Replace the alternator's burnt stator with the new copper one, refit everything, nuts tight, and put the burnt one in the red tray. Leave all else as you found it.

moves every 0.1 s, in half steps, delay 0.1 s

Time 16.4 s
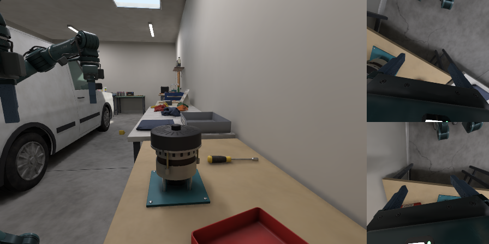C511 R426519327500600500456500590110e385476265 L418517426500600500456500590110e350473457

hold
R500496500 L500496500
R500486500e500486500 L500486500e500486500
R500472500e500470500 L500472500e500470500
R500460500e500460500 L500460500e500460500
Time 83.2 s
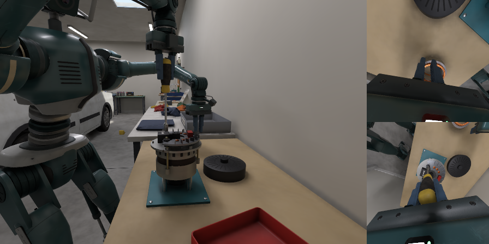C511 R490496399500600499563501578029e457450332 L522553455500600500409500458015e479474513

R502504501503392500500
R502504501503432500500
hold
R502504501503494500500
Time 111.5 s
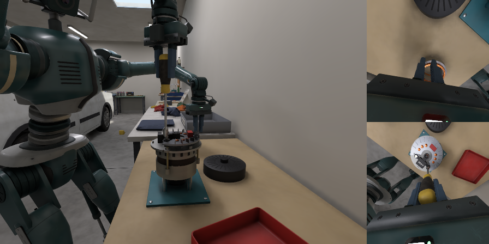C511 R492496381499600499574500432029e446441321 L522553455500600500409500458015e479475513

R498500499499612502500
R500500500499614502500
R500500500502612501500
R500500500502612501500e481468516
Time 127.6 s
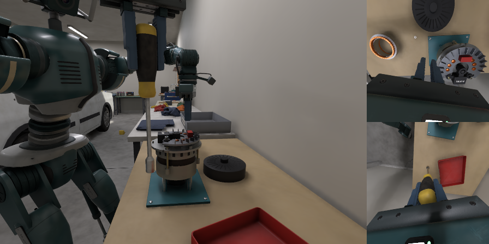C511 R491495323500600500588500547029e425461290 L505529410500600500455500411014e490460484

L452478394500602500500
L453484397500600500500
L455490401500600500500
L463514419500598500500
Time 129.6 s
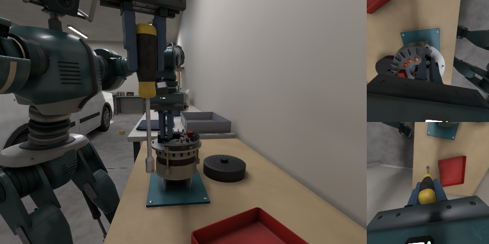C511 R491495323500600500588500547029e425461290 L491539380500600500403500523010e493470455

L499500502500462500500
L500500500500430500500
L500500500500414500500
L500500500500418500500
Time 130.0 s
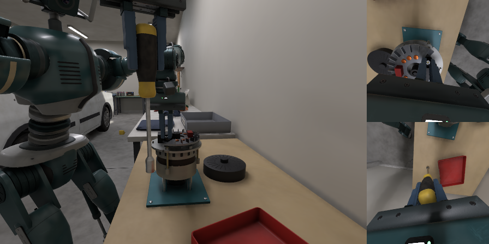C511 R491495323500600500588500547029e425461290 L491539380500600500402500480009e493469454

L500498500500448500500
L500496500500480500500
L500494500
hold
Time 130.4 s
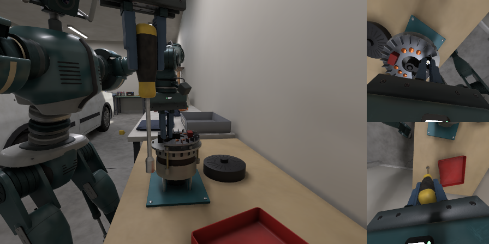C511 R491495323500600500588500547029e425461290 L491538380499600500409499458009e493468454

hold
L500500500
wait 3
L500498500500500500510
L500496500500500500503
L500492500
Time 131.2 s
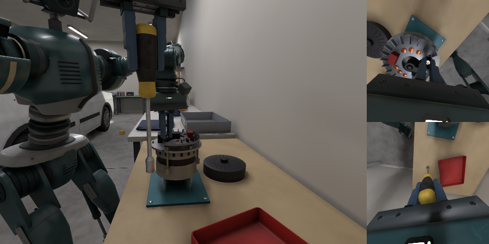C511 R491495323500600500588500547029e425461290 L491538380499600500409500458012e493468454

L499490502
L500488500500514500503
L500492500500548500500
L500498500500576500500
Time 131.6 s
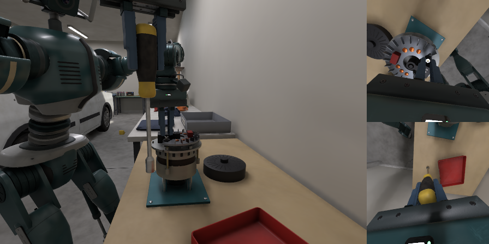C511 R491495323500600500588500547029e425461290 L491536380500600500404500472015e493467455

L499502502500588500500
L500504500500576500500
L500512500500542500500
L500518500500512500500
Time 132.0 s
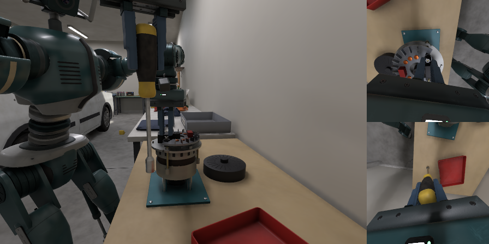C511 R491495323500600500588500547029e425461290 L491538380500600500403500523015e493470455

hold
L500502500500500500485
hold
hold
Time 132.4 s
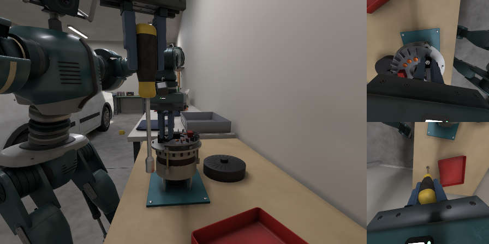C511 R491495323500600500588500547029e425461290 L491539380500600500403500523011e494471455

hold
L500500500500482500500
L500500500500440500500
L500500500500404500500
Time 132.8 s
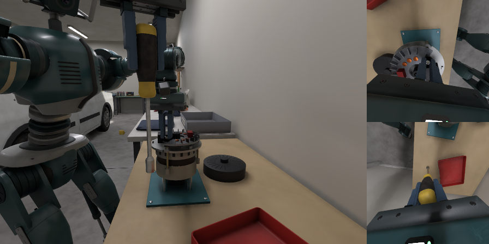C511 R491495323500600500588500547029e425461290 L491539380500600500400500504010e493471455

L500500500500390500500e496484495
L500500500501386498500
L500500500500386497500
L500500500498386499500
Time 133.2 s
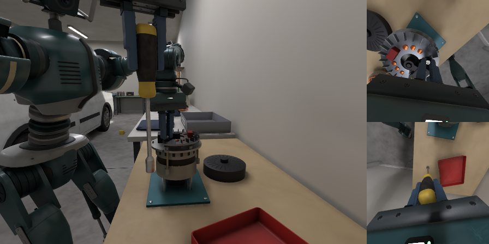C511 R491495323500600500588500547029e425461290 L491539380500600500437500422010e493467454

L500500500500386500500
L499500502500386500500
L499500502500388500500e493478492
L499498502500406500500
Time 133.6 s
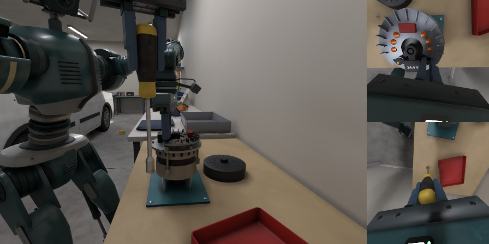C511 R491495323500600500588500547029e425461290 L491539380500600500515500401009e492464453

L497496500500448500500
L498494499500484500500
hold
hold
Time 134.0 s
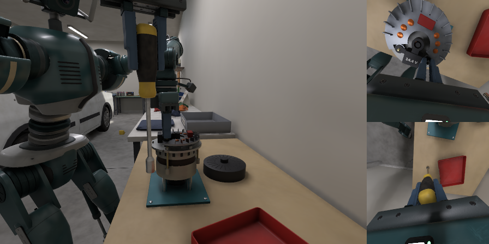C511 R491495323500600500588500547029e425461290 L491538380500600500529500404009e491462453

hold
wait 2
L501474506
L504450515
L513452550
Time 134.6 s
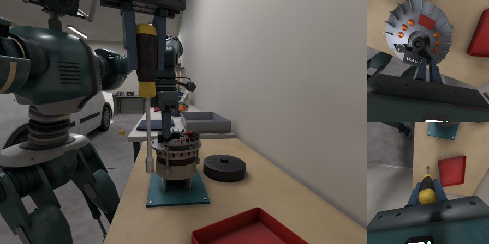C511 R491495323500600500588500547029e425461290 L491534381500600500529500404009e491459455

L522472587
L531492611
L532508617
L530516616
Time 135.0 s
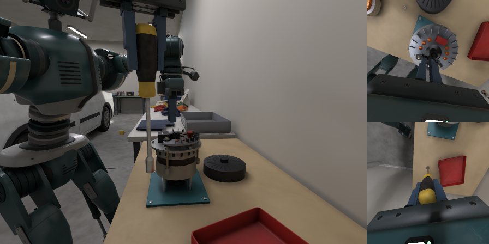C511 R491495323500600500588500547029e425461290 L497530403500600499529499404009e490458477

L530520616502500501500
L530530613
L531542611e472524589
L527560601
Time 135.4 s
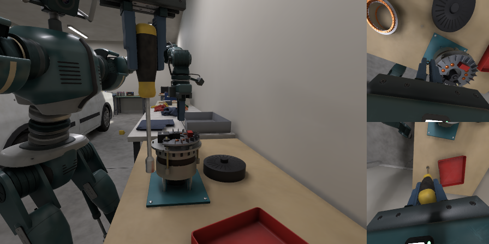C511 R491495323500600500588500547029e425461290 L503535425500600500529500404009e486463498

L522578584
L515600559
L510612533
L506620515e516550485
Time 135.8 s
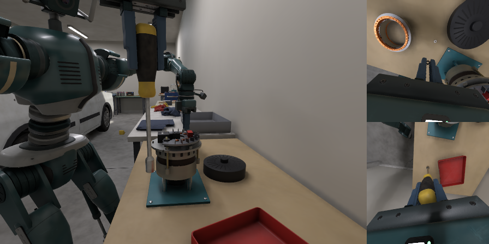C511 R491495323500600500588500547029e425461290 L508553440500600500529500404009e484473506

L502618504e518548479
L500602500e518548473
L500580500e512536481
L500554500
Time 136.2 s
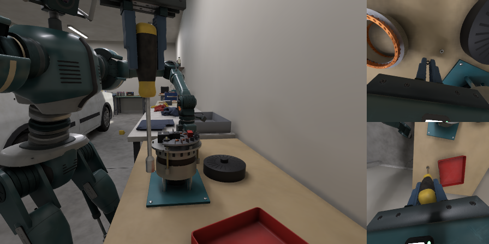C511 R491495323500600500588500547029e425461290 L508577441500600500529500404009e487483501

L500530500
L500514500
hold
hold
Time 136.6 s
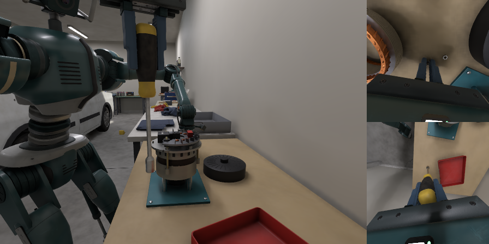C511 R491495323500600500588500547029e425461290 L508583441500600500529500404009e488485500

L500500500500500500510
L500500500500500500508
hold
hold
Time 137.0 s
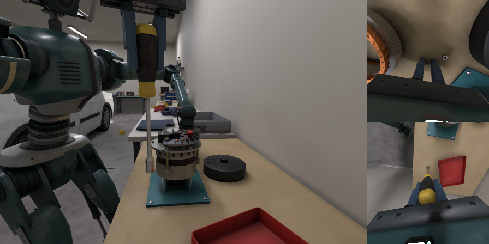C511 R491495323500600500588500547029e425461290 L508583441500600500529500404017e488485500

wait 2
L500468500
L500434500
L500400500
L500380497
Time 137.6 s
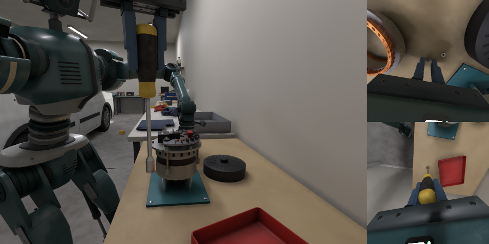C511 R491495323500600500588500547029e425461290 L508570442500600500529500404017e486479504

L498370493e481436518
L492370484500500500533
L484378465
L476392442500502503500
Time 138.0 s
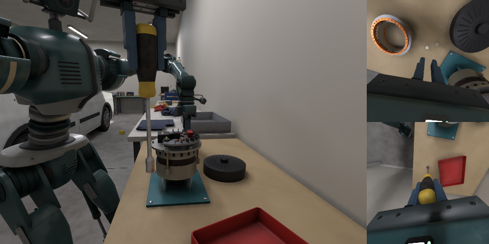C511 R491495323500600500588500547029e425461290 L506543438501600500529500404029e482466506

L465418413500510503500
L456448392500516500500e528460413
L450478380500516500500e531470393
L452500378500514500500
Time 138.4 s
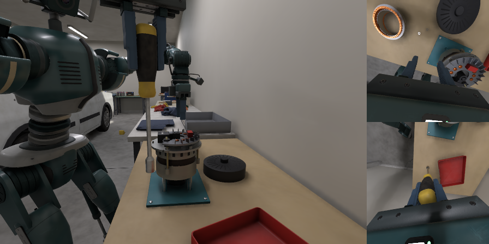C511 R491495323500600500588500547029e425461290 L497530416500600500520500402050e488458489

L450514380500514500500
L454516388500512500500
L464512412500510500500
L475508441497506500500
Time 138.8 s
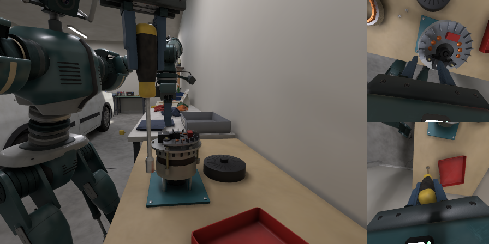C511 R491495323500600500588500547029e425461290 L488533393500600501511501401050e491459465

L487504470
L497502490
hold
hold
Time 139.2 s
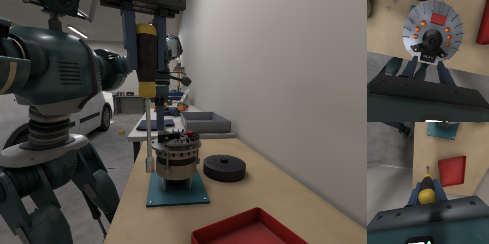C511 R491495323500600500588500547029e425461290 L486533389500600500510500400050e491459462

hold
hold
L502514501500502500500
L502526501
L502528501
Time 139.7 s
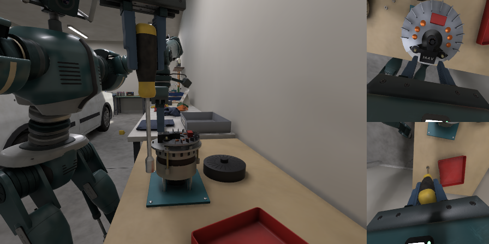C511 R491495323500600500588500547029e425461290 L486536389500600500509500400050e492461462

L500524503
L499514502
hold
hold
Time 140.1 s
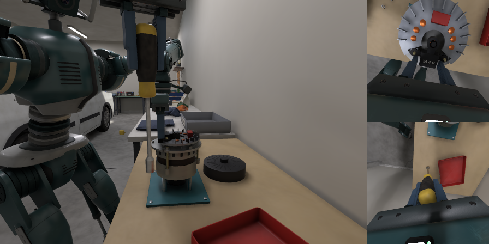C511 R491495323500600500588500547029e425461290 L486539389500600500509500400050e492462462

L500500500501500498460
L500500500501500498460
L500500500500500500460
L502500501500500500490
L502500501500500500490
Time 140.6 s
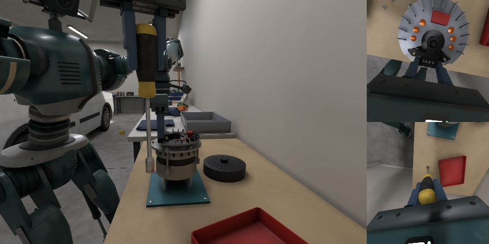C511 R491495323500600500588500547029e425461290 L486539389500600500509500400041e492462461

L500500500500500500490
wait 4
L500484500
L502466501
L500442503
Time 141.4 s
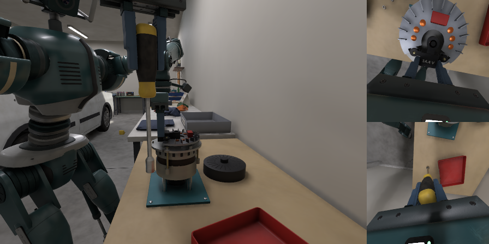C511 R491495323500600500588500547029e425461290 L486536389500600500509500400041e492461462

L503430512
L518446549e491470556
L534472588
L541498611
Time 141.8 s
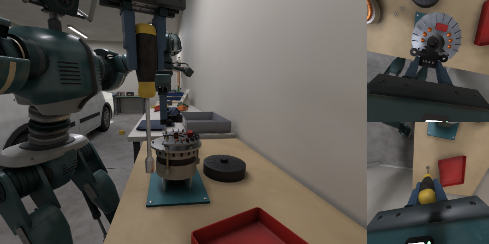C511 R491495323500600500588500547029e425461290 L490525399500600500509500400041e490455473

L544510618
L542516617
L542516614
L542516614502498501500e463522595
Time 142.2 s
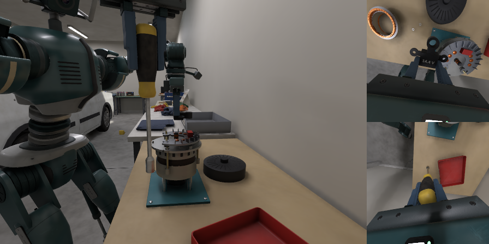C511 R491495323500600500588500547029e425461290 L500528424500600500509500400041e485460498

L542516617e456522592
L543514615500500500500e453524582
L545514617
L543514615
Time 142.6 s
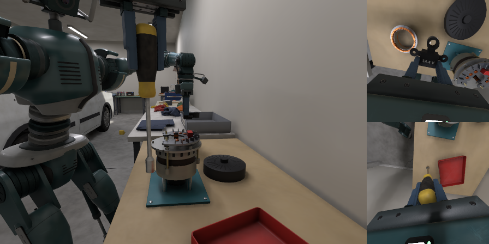C511 R491495323500600500588500547029e425461290 L510532453500600500510500400041e475466516

L542516617
L543518615
L543522615
L541534609e468520529
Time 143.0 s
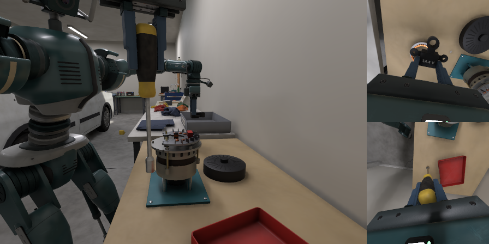C511 R491495323500600500588500547029e425461290 L520536478500600500510500400041e465472528

L537554601
L529578577
L521604556
L512616527
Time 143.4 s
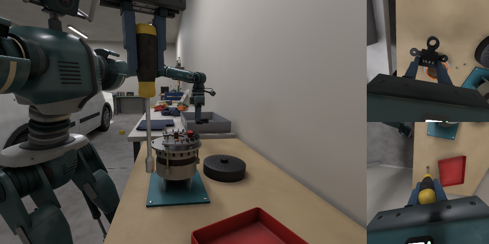C511 R491495323500600500588500547029e425461290 L525552492500600500510500400041e462478530

L506618509
L503604500
L501584498
L500556497
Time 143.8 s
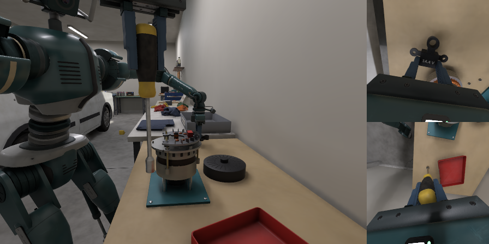C511 R491495323500600500588500547029e425461290 L526576494500600500510500400041e468484526

L498534499
L500514500
L500504500
hold
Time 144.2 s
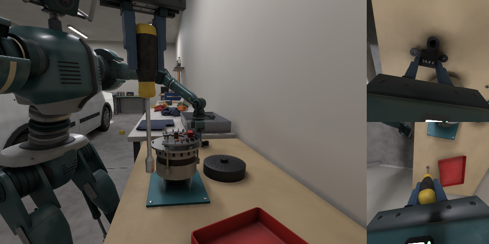C511 R491495323500600500588500547029e425461290 L525579493500600500510500400041e469485525

hold
L500502500500500500510
L500502500500500500509
hold
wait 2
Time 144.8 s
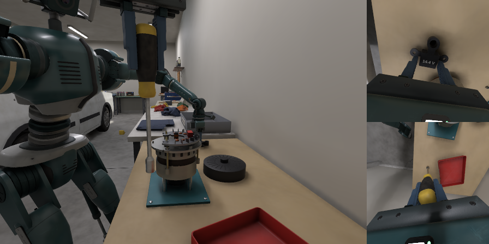C511 R491495323500600500588500547029e425461290 L526579493500600500510500400050e469485525

hold
L498472499
L499440494500500500488
L498410479
L495398461499508502500
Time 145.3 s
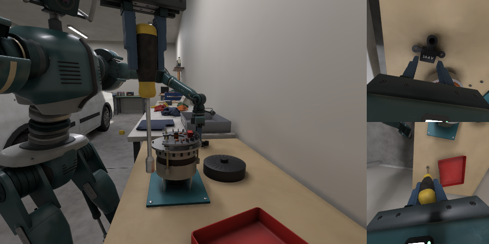C511 R491495323500600500588500547029e425461290 L525565490501600500509500400038e466482528

L489408439499546502500
L486424416500586500500
L483442397500602500500
L481454386502602501500e547474455
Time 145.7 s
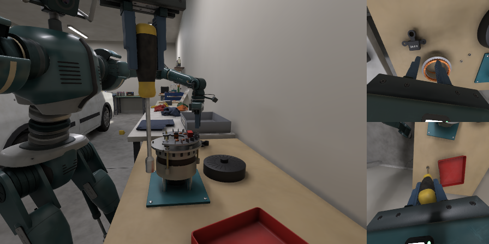C511 R491495323500600500588500547029e425461290 L522549472500600500450500413038e469478525

L480462380502600501500e552470444
L482464381499598502500
L480464380499598502500
L479464382500596500500
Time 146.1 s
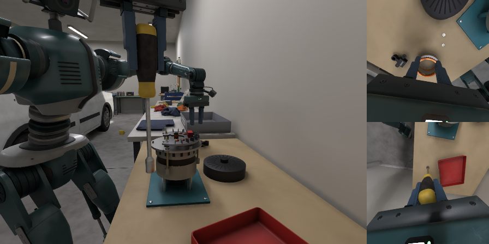C511 R491495323500600500588500547029e425461290 L518541446500600500405500469038e480472512

L480462380500598500500
L480462380499598502500e542476411
L481464383499598502500
L481464383500598500500
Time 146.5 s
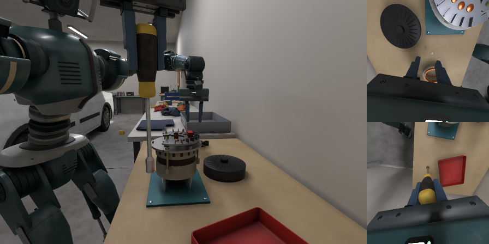C511 R491495323500600500588500547029e425461290 L514534423500600501406500533038e489468493

L481464383500596500500
L481466383499598502500
L484482395499598502500
L485502414497594500500e506506422
